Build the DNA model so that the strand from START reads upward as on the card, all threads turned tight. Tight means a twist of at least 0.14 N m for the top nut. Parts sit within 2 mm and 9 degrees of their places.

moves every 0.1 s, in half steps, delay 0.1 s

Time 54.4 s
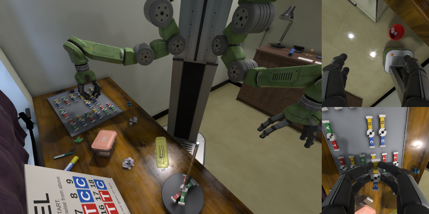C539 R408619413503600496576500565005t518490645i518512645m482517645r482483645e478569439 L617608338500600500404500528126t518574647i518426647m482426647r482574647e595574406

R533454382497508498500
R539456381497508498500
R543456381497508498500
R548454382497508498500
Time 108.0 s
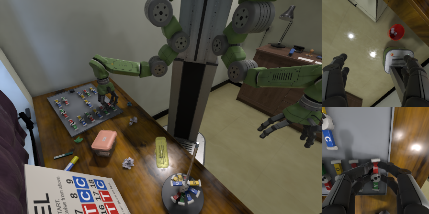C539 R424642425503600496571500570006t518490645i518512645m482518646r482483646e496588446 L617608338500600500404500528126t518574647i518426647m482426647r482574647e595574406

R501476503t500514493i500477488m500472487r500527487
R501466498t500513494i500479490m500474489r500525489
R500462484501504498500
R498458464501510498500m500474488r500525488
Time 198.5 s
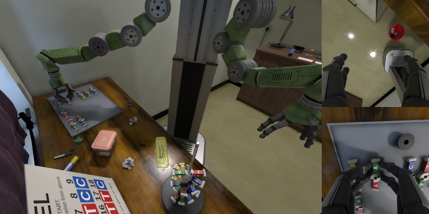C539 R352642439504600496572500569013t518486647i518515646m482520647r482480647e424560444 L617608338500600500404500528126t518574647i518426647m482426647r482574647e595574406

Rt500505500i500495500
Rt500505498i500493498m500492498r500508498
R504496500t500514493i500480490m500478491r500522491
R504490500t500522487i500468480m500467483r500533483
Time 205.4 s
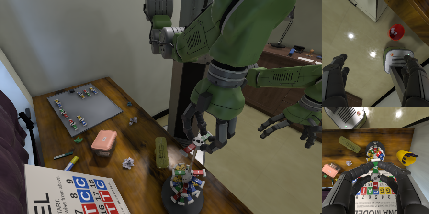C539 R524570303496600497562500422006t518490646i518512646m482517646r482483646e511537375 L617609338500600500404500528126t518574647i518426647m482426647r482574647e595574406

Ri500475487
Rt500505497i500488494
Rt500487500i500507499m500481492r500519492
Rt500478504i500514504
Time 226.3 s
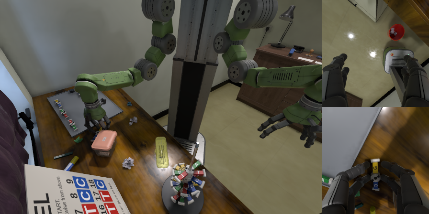C539 R425643374499600495597500477024t518481647i518521647m482519647r482481647e480586431 L617608338500600500404500528126t518574647i518426647m482426647r482574647e595574406

R501502503500498500500t500505500i500494500r500500499
Rt500505500i500494500
Rt501500500i500495500
Rt500501499i500498499m500498499r500502499
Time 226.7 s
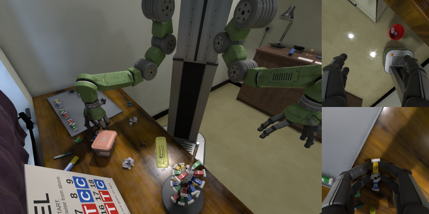C539 R425643374499600495598500478013t518486647i518515647m482520647r482481647e480586431 L617608338500600500404500528126t518574647i518426647m482426647r482574647e595574406

R499502502t500510495i500485493m500484494r500516494
R499496502t500520490i500474486m500472487r500528487
R499488502t500525486i500466479m500464480r500536480
R499476502i500467481m500465481
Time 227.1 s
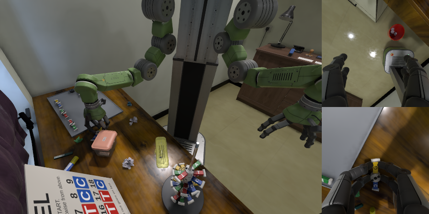C539 R425643374499600495598500478007t518489645i518512646m482517646r482482646e480586431 L617608338500600500404500528126t518574647i518426647m482426647r482574647e595574406

R501464503t500520490i500470484m500468484r500532484
R502448504t500515493i500477489m500474489r500525489
R503434502497498501500
R509424493t500517492i500475487m500473487r500527488
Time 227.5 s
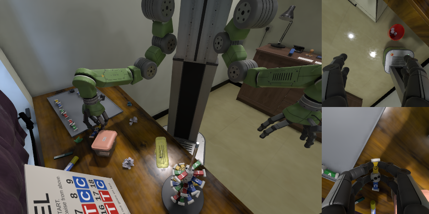C539 R425636374499600495598500478006t518490645i518512646m482517646r482483646e480584431 L617608338500600500404500528126t518574647i518426647m482426647r482574647e595574406

R519418481497498501500t500519490i500472484m500469484r500530485
R531414465497500501500t500522488i500469482m500466482r500533482
R542414449t500523488i500467481m500465481r500535481
R552416436498500499500
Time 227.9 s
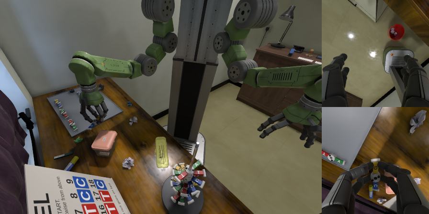C539 R427621372498600492598501479006t518490645i518512645m482517646r482483646e480579429 L617608338500600500404500528126t518574647i518426647m482426647r482574647e595574406

R560416427496500500500
R566420421
R571420417498502499500t500520489i500471483m500468483r500532483
R575424417498502499500t500517491i500474486m500471486r500528486
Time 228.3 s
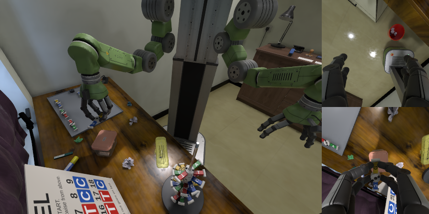C539 R441602355497599490598501479005t518490645i518512646m482517646r482483646e480570421 L617608338500600500404500528126t518574647i518426647m482426647r482574647e595574406

R579426419t500515492i500477488m500474488r500525488
R582430421498502499500t500518491i500474486m500471486r500529486
R587430421t500520489i500470483m500468483r500532483
R591432426498502499500t500522488i500467481m500465481r500535481
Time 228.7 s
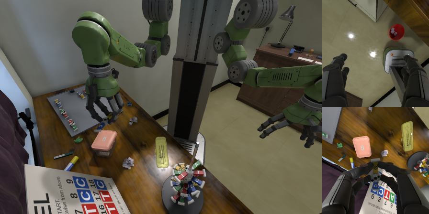C539 R457586337497599490597501477006t518490646i518512646m482517646r482483646e482558408 L617608338500600500404500528126t518574647i518426647m482426647r482574647e595574406

R595434431501502498500m500465480
R602436435501502498500i500468481
R605438442501504498500
R606446447504504498500
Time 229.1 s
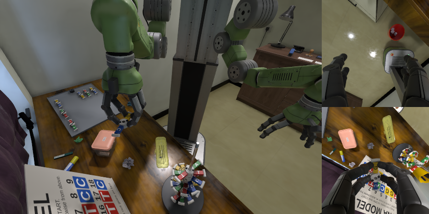C539 R478572322497600492597501476005t518490645i518512645m482517646r482483646e489544396 L617608338500600500404500528126t518574647i518426647m482426647r482574647e595574406

R606454452504502498500
R605468458
R600482465499502497500
R591498473
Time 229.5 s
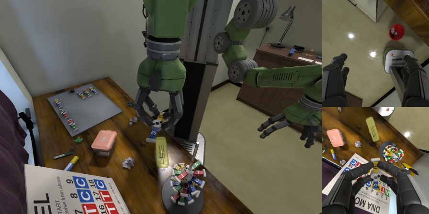C539 R501563311498600495596501474005t518490645i518511645m482517646r482483646e499532385 L617608338500600500404500528126t518574647i518426647m482426647r482574647e595574406

R579508477
R564514482
R547514488498502499500
R524514496
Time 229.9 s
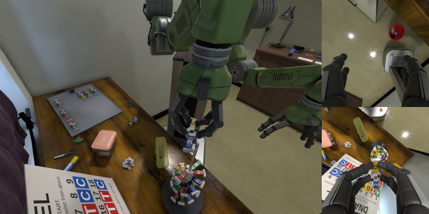C539 R519564306498600496596501473005t518490645i518511645m482517646r482483646e508532378 L618609338500600500404500528126t518574647i518426647m482426647r482574647e594574406

R507510500t500520489i500471484m500468483r500532483
R496504502t500515493i500478489m500474488r500525489
hold
R498500503
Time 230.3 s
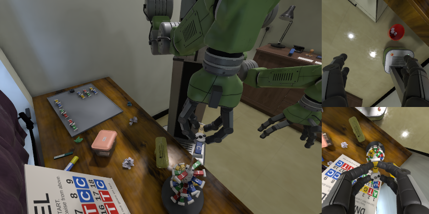C539 R522566305498600495596500472006t518490646i518512646m482517646r482483646e509534377 L617609338500600500404500528126t518574647i518426647m482426647r482574647e594574406

Rr500526488
hold
R497500501
R497502501
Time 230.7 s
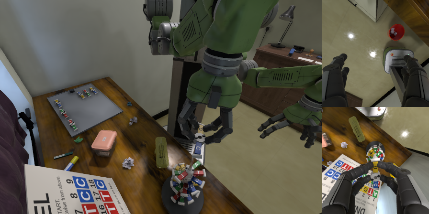C539 R522566305498600495596500472006t518490646i518512646m482517646r482483646e509534377 L617609338500600500404500528126t518574647i518426647m482426647r482574647e595574406

R496506502
R498510503
R498514503
R498516503
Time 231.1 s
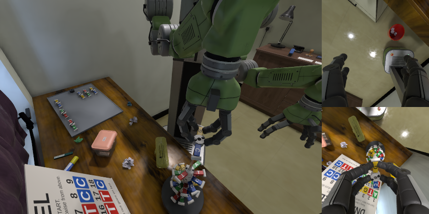C539 R522568304498600495596500472006t518490646i518512646m482517646r482483646e509536377 L617608338500600500404500528126t518574647i518426647m482426647r482574647e595574406

R498510503
hold
hold
hold
hold
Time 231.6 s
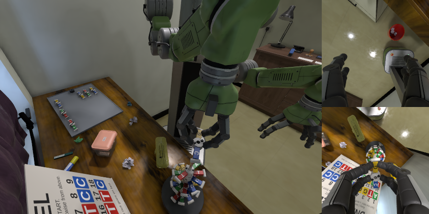C539 R522570304498600495596500472006t518490646i518512646m482517646r482483646e509538377 L617609338500600500404500528126t518574647i518426647m482426647r482574647e595574406

R498498503
R495498504
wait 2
Rt500499499i500497498m500472487r500528487
Rt500485501i500508500m500480492r500522491
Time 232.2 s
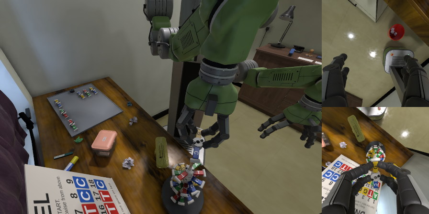C539 R522570304498600495596500472006t518489646i518512646m482517646r482483646e509538377 L618609338500600500404500528126t518574647i518426647m482426647r482574647e595574406

Rt500477505i500514504
Rt500477504i500514504
Rt500477501i500515503m500479491
Rt500482498i500515502r500521491
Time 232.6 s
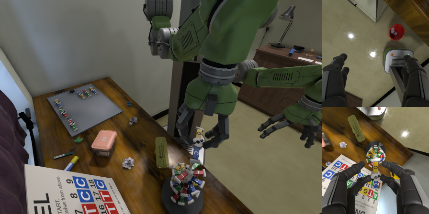C539 R522570304498600495596500472044t518465650i518525649m482518646r482483646e509538377 L617609338500600500404500528126t518574647i518426647m482426647r482574647e595574406

Rt500483497i500515501m500485494r500517493
Rt500488497i500515500
Ri500515499
hold
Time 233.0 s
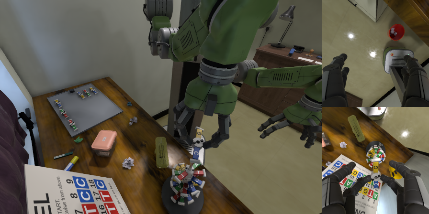C539 R522570304498600495596500472078t518446647i518541650m482519646r482483646e509538377 L617609338500600500404500528126t518574647i518426647m482426647r482574647e594574406

hold
hold
R498506503497502501500
R500518504495502501500
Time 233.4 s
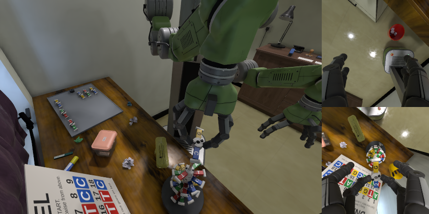C539 R522570304498600495596500472091t518443646i518551649m482519646r482483646e509538377 L617609338500600500404500528126t518574647i518426647m482426647r482574647e595574406

R500534504491500504500
R500548504485500505500
R499566506478500506500
R499578506473500507500
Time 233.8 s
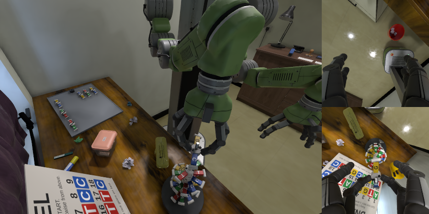C539 R522578304495599486596500471092t518443646i518551649m482519646r482483646e510548380 L617608338500600500404500528126t518574647i518426647m482426647r482574647e595574406

R499578506469500509500
R500568504471500510500
R500554504477500507500
R500542504484500504500
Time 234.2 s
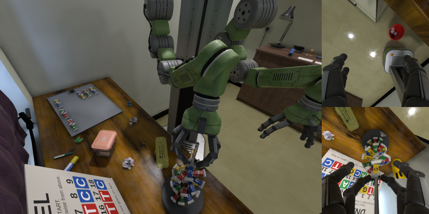C539 R522593304490594468596500471092t518443646i518551649m482519646r482484646e510570390 L617609338500600500404500528126t518574647i518426647m482426647r482574647e595574406

R498526503497500501500
R497514501508500498500
Re494458499
R499500502504500498500
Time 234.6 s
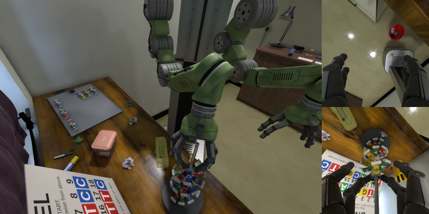C539 R522599304489593466596500471092t518443646i518551649m482519646r482483646e510575393 L617608338500600500404500528126t518574647i518426647m482426647r482574647e595574406

hold
hold
Rt500499500i500511497m500507500r500495499
Ri500513497m500508499r500493499
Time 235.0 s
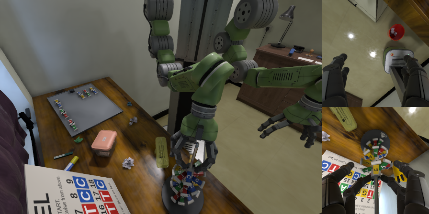C539 R522599304490594466596500471092t518443646i518551649m482519646r482483646e510574393 L617608338500600500404500528126t518574647i518426647m482426647r482574647e595574406

Rm500508500r500494499
Rm500507500r500491500
Rm500502501r500494502
Ri500501500m500499501r500497502
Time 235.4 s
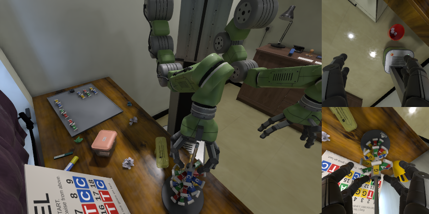C539 R522599304490594467596500471105t518442646i518563646m482528646r482475645e510574393 L617609338500600500404500528126t518574647i518426647m482426647r482574647e595574406

hold
hold
hold
R498486503t500513501i500494500m500497500r500504500
R499470506503500499500t500518501i500488500m500497500
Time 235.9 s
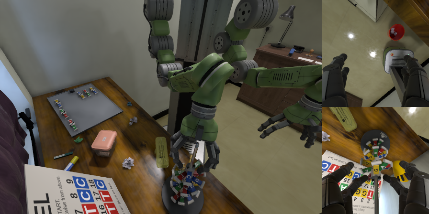C539 R522599305490594467596500471105t518443646i518564646m482526647r482473646e510574393 L617609338500600500404500528126t518574647i518426647m482426647r482574647e595574406

R502458513505500499500t500517500i500488500
R504456521505500499500t500512500i500488500
R499462532504504498500t500511500i500488500
R491472542505510499500t500512500i500488500
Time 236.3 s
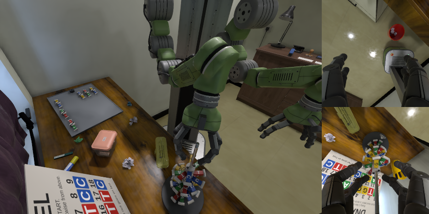C539 R522591307491595469596500471070t518464647i518550646m482523647r482477646e510570391 L617609338500600500404500528126t518574647i518426647m482426647r482574647e595574406

R475482550505516499500t500512500i500488500
R458492554507522497500t500506500i500488500
R440502557507530497500t500504500i500488500
R427510559508534498500i500488500
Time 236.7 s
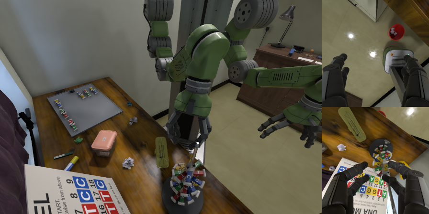C539 R516588318489596474591499459043t518476647i518535647m482523647r482477646e508570396 L618609338500600500404500528126t518574647i518426647m482426647r482574647e595574406

R414518562508538498500t500503499i500498499m500497499r500503499
R404522564507544497500t500508498i500492498m500488497r500511497
R394528565508548495500t500499500i500495500m500501500r500499500
R388532563508550495500m500503501
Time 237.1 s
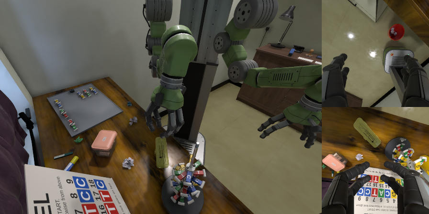C539 R500591329486597480578499438032t518480646i518528646m482520646r482481645e501571406 L617609338500600500404500528126t518574647i518426647m482426647r482574647e595574406

R385536564508552495500
R383538563505554496500
R381540562505556496500
R381542559503558495500
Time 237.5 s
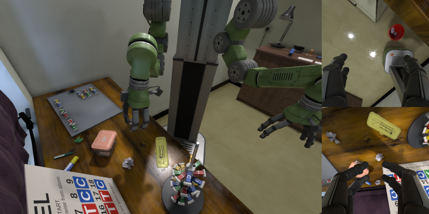C539 R473599343485598491546499411030t518477647i518523646m482522647r482477646e493573416 L617608338500600500404500528126t518574647i518426647m482426647r482574647e595574406

R380544556503558495500
R380544556503556495500
R381544555502556497500
R383546556500556496500
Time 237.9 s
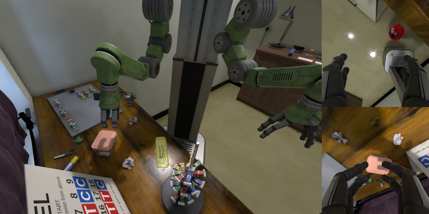C539 R448609355488599499506500400030t518477647i518523646m482522647r482477646e485578419 L617608338500600500404500528126t518574647i518426647m482426647r482574647e595574406

R381546555499554497500
R382548553499552497500
R385548552499548497500
R389546550499546497500
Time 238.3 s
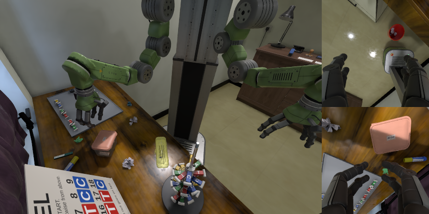C539 R423619366492600503467500405030t518477647i518523646m482522647r482477646e475585419 L617608338500600500404500528126t518574647i518426647m482426647r482574647e595574406

R395542547498542499500
R403540542497538501500
R415536537497534501500
R427530533497530501500
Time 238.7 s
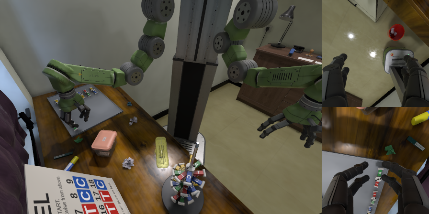C539 R402628375496600504441501419030t518477647i518523646m482522647r482477646e463587419 L617608338500600500404500528126t518574647i518426647m482426647r482574647e595574406

R441524528497524501500
R455520520499516502500
R477514512499508502500
R493510503
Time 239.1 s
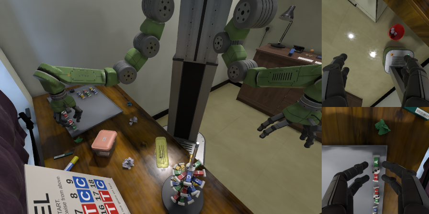C539 R390634380497600504429501429030t518477647i518523646m482522647r482477646e456585419 L617608338500600500404500528126t518574647i518426647m482426647r482574647e595574406

R502504501
hold
hold
hold
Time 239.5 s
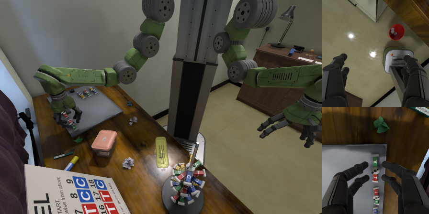C539 R390635380497600504429500430030t518477647i518523646m482522647r482477646e455585419 L617608338500600500404500528126t518574647i518426647m482426647r482574647e595574406

hold
R502500501
R504500500
hold
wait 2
